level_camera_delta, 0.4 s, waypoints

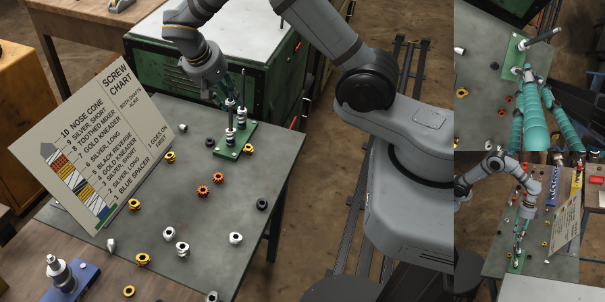R 3 649 860, 36 89 29, 68 -46 58, 33. Base. Camera 841, 0 70 71, 100 1 0

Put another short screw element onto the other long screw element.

R499543499497500504495 B500500500
